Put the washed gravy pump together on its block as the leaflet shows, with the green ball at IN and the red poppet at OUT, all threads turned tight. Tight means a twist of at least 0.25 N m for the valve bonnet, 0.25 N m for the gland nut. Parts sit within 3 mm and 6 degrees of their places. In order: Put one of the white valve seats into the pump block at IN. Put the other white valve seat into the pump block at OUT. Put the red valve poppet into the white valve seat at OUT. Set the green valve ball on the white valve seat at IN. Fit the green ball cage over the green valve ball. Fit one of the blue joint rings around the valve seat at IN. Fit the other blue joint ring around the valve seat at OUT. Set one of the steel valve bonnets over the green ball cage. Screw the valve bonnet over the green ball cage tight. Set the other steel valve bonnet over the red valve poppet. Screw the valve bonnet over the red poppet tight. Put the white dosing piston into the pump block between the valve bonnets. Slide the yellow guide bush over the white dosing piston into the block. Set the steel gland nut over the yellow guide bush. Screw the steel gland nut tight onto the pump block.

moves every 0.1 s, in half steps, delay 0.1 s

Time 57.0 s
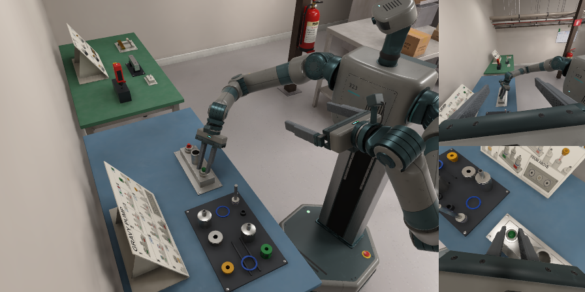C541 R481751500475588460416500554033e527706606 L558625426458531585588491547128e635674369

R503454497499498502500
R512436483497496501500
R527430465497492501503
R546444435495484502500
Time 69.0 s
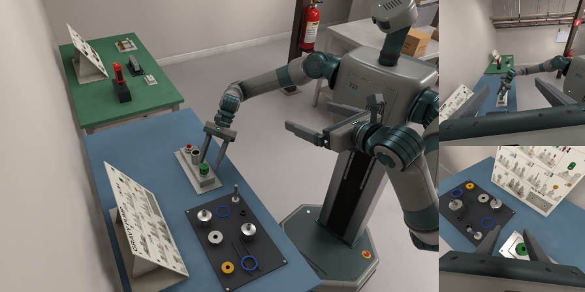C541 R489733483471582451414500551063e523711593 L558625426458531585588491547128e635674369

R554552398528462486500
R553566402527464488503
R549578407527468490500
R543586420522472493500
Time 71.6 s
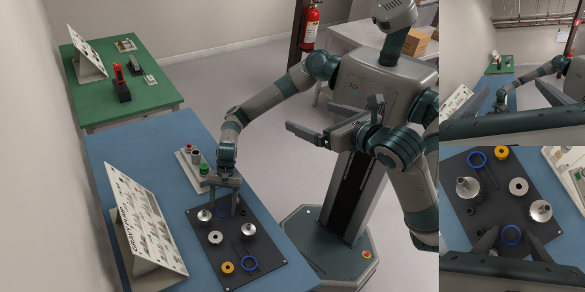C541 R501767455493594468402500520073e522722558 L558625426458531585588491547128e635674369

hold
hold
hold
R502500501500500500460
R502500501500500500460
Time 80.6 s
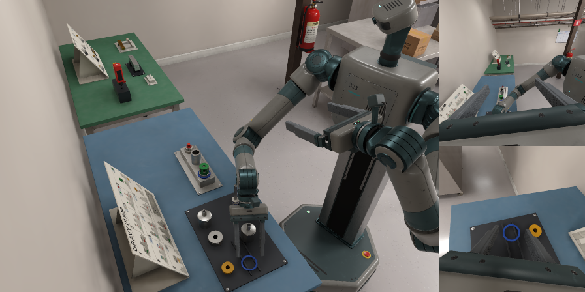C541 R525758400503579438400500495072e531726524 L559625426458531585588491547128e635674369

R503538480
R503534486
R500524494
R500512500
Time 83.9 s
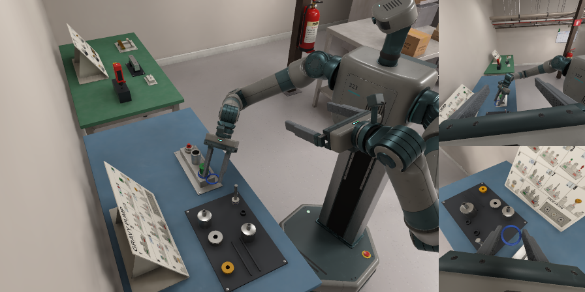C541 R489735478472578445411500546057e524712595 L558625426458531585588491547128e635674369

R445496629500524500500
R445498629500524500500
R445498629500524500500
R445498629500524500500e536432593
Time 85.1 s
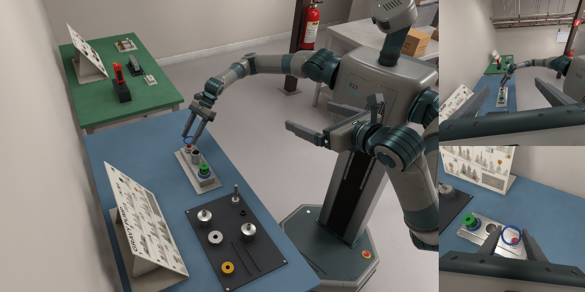C541 R462738537454579459434501575057e543691634 L558625426458531585588491547128e635674369

R499522510
R501510503
hold
hold
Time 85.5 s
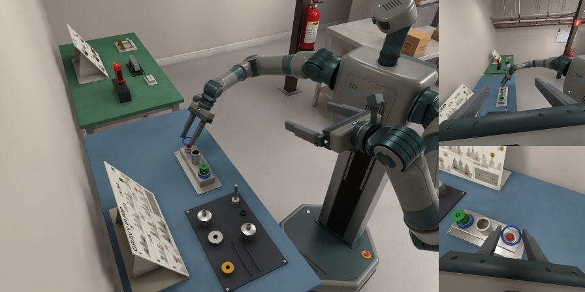C541 R461742540453579461436500577057e545694634 L558625426458531585588491547128e635674369

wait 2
R504498499
hold
R506498500
hold
R504496499
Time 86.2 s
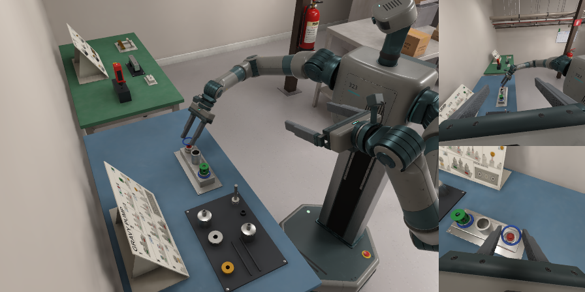C541 R461743541453579461436500577057e546694634 L558625426458531585588491547128e635674369

hold
hold
hold
R502502501
R504506501
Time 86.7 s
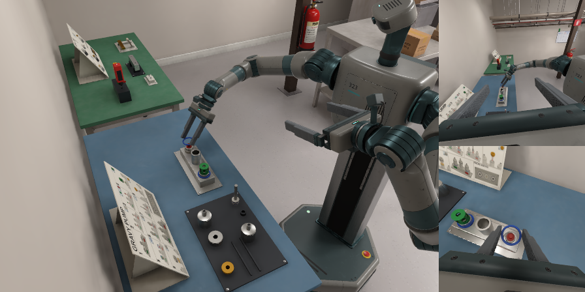C541 R461743540453579461436500577057e546694634 L558625426458531585588491547128e635674369

R504514499
R504520499499502502500
R503526499
R502530501
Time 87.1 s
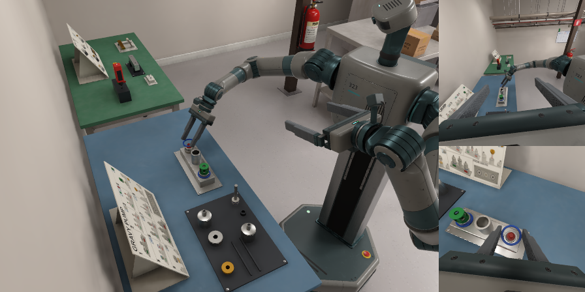C541 R461746540452579461436500577057e547697633 L558625426458531585588491547128e635674369

R502532501e500510494
R502534501
R504534501
R504532499
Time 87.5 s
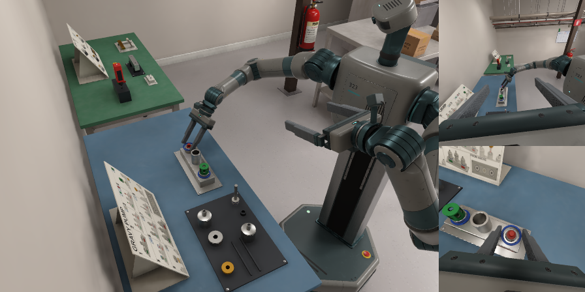C541 R461753540452579461437500577057e548699633 L558625426458531585588491547128e635674369

R504526499
R504520499
hold
hold
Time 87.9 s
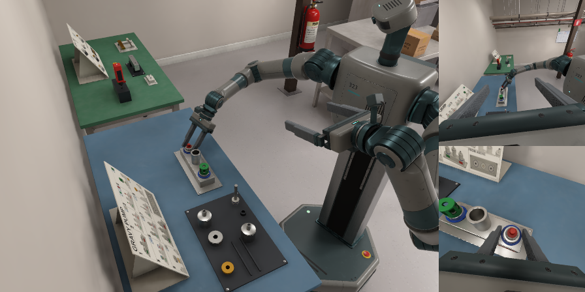C541 R461757540452578461437500577057e549701632 L558625426458531585588491547128e635674369

R504500501
hold
hold
R504500501501500498512
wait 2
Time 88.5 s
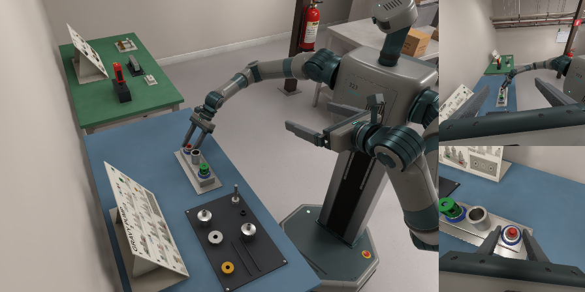C541 R461757541452579461437500577069e548701632 L558625426458531585588491547128e635674369

hold
R504488499
R504468499
R503436499
R503406497
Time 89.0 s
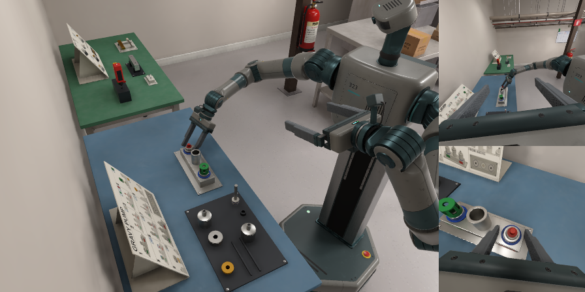C541 R461754540453579461437500577069e548699633 L558625426458531585588491547128e635674369

R506398483504494501500
R511412463511490499500e440424490
R515438446515484499500e426418476
R517466440518484498500
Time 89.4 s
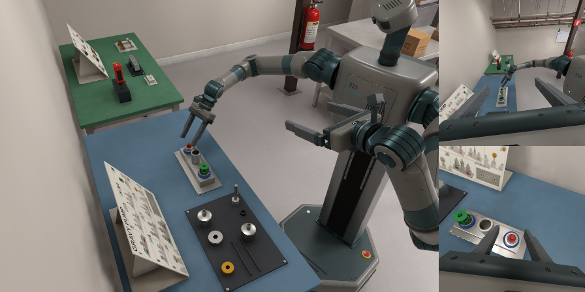C541 R462739537454580462434498575069e539688632 L559625426458531585588491547128e636674369

R518486441518484498500e439472458
R517494445516484497500e452524443
R520498437516480497500e460570425
R522500423518476496500e456586402
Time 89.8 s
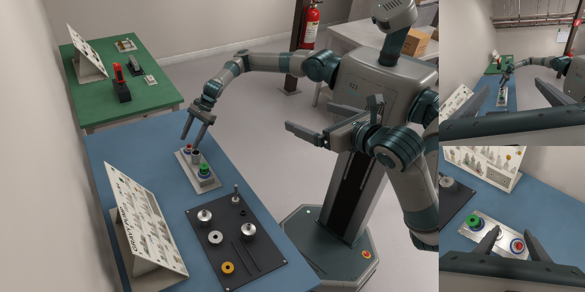C541 R464737527458584466427491568069e531688624 L558625426458531585588491547128e635674369

R525500409522472497500
R526498395525470496500
R530498383527466495500
R532500378528464493500
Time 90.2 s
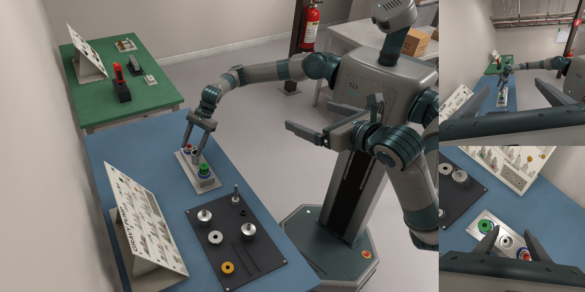C541 R468737511466590471417485554069e521700603 L558625426458531585588491547128e635674369

R534500376528462493500
R534504376526460492500
R534508376525460490500
R534512376523460489500
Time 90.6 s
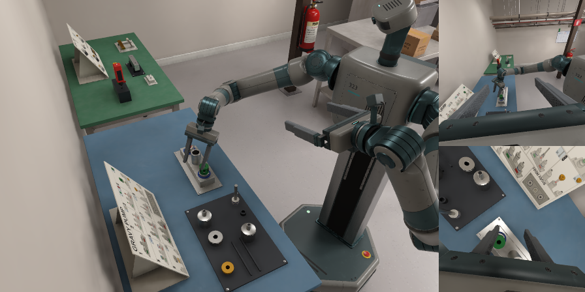C541 R472738493475594479408483534069e514703583 L558625426458531585588491547128e635674369

R534514376523460489500e469480352
R534514376521460488500e471466357
R531514380521460488500e478458357
R532514382518460485500e485452361
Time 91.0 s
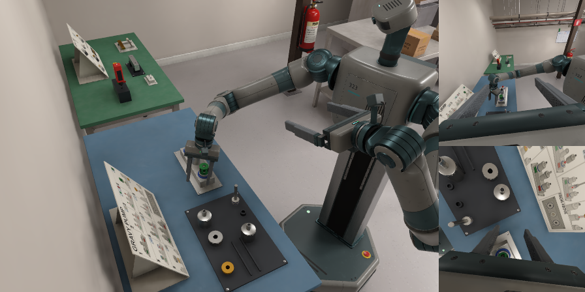C541 R478741471486598488401487508069e508701558 L558625426458531585588491547128e635674369

R530514388515462486500e494454365
R525512403513468488500
R523510421510474491500
R517506445506480494500
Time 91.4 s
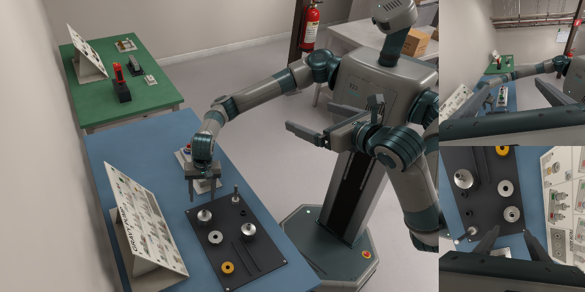C541 R483744450497600497401497483069e507693531 L558625426458531585588491547128e635674369

R512502464504486495500
R507500481
hold
hold
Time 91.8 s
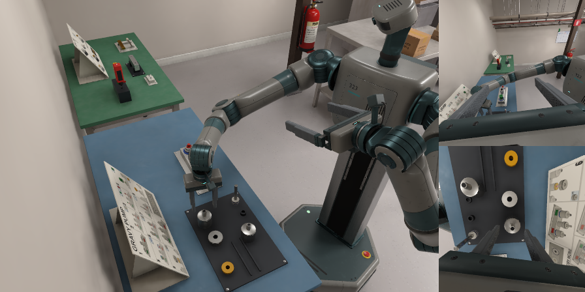C541 R484745444500600500403500475069e508691525 L559625426458531585588491547128e635674369

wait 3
R501498503
R499498504
hold
hold
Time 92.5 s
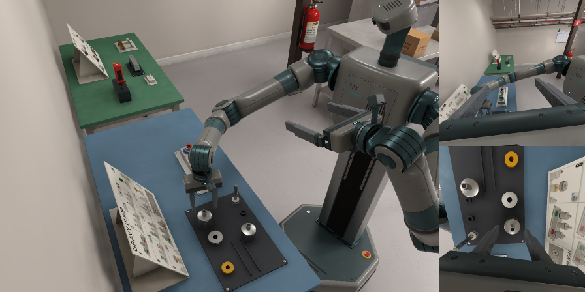C541 R484745444500600500403500475069e508691525 L559625426458531585588491547128e635674369

hold
R502510501
R502526501
R504548501
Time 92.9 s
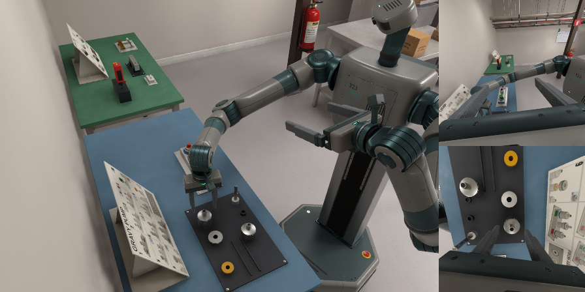C541 R484747444500600500403500475069e508692525 L559625426458531585588491547128e635674369

R501564503
R501568503
R502562501
R504548501
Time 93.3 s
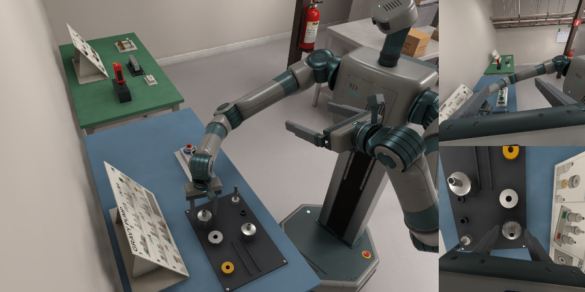C541 R484758444500600500403500475069e510696525 L558625426458531585588491547128e635674369

R502530501
R502514501
hold
hold
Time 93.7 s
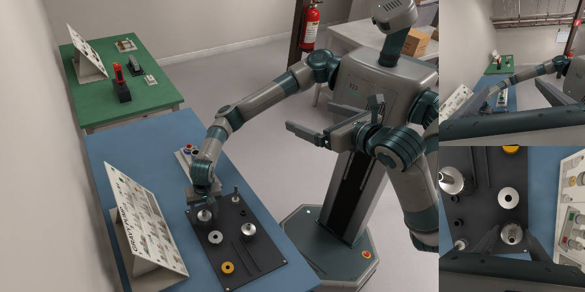C541 R484762444500600500403500475069e511698525 L559625426458531585588491547128e635674369

hold
R501498503500500500460
R501498503500500500460
R503498503500500500460
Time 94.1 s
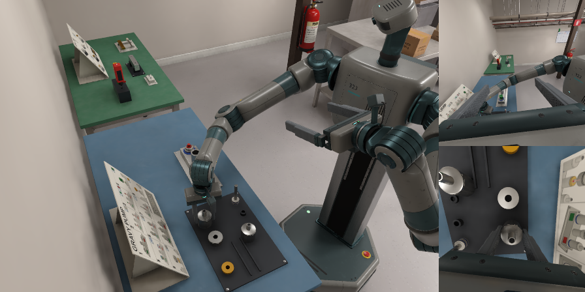C541 R484762444500600500403500475055e511698525 L559625426458531585588491547128e635674369

R503498503500500500490
R503496503500500500490
R503484503500500500490
R502466507500498500500
R500442519500492500500
R499424540500482500500
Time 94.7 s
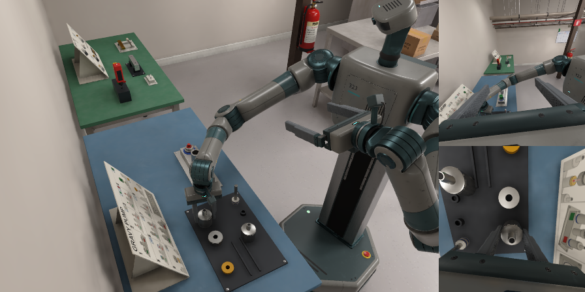C541 R484760444500600500403500475055e510697526 L558625426458531585588491547128e635674369

R499418570500470500500e475474559
R498420592500462500500
R497426607500456500500e470462600
R497434613500452500500e469450608
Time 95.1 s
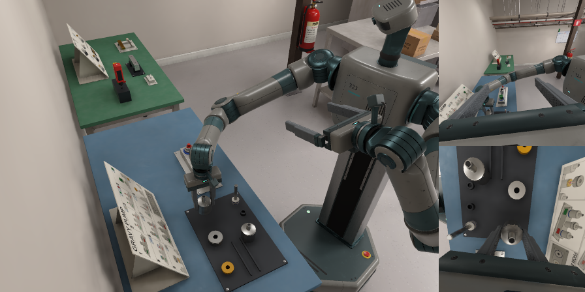C541 R484749453500600500408499461055e506693536 L559625426458531585588491547128e636674369

R499442614501452498500e475450608
R499452614501452498500
R499464614503452499500
R497474613502450501500
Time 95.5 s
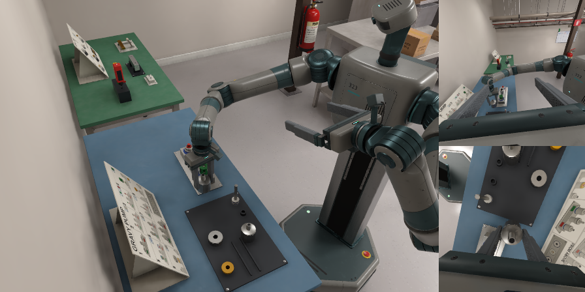C541 R483738475500600499424499435055e502685560 L558625426458531585588491547128e636674369

R498484609503452499500
R498490603501456498500
R501494589501462498500
R500496574500468500500
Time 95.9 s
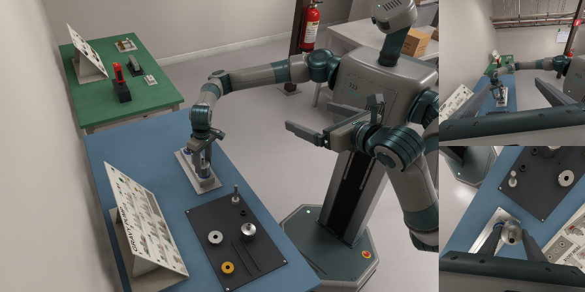C541 R482736491500600500443500418055e503682573 L558625426458531585588491547128e636674369

R501494551500476500500
R501494534500486500500
R502494518502492501500
hold
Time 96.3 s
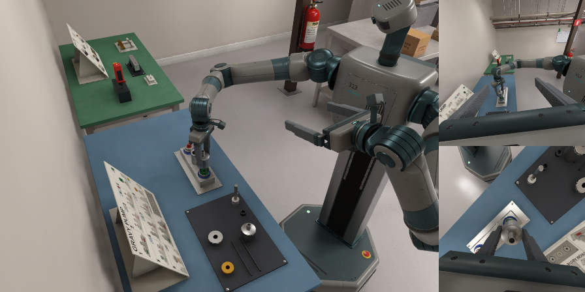C541 R482736501500600499456500410055e505679583 L558625426458531585588491547128e636674369

hold
R504496501500500500500
hold
hold
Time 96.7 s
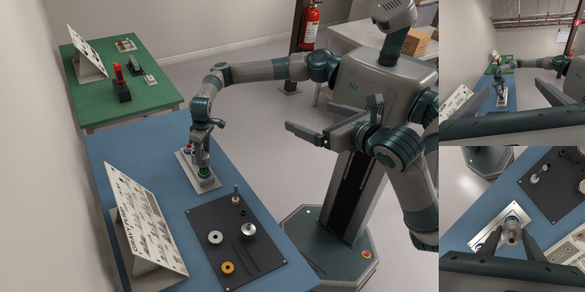C541 R482736503500600500458500409055e505679584 L558625426458531585588491547128e635674369

hold
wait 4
R504500499
R504506499
R505518498
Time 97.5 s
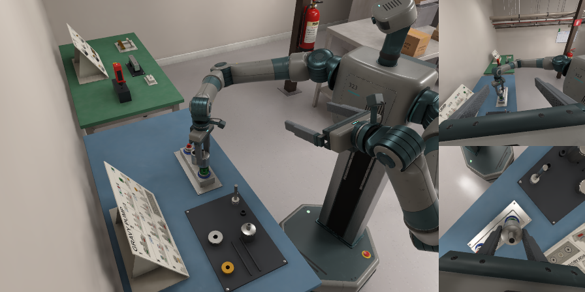C541 R482737503500600500457500409055e505679584 L558625426458531585588491547128e635674369

R505528498
R503538499
R502542501
R504540501
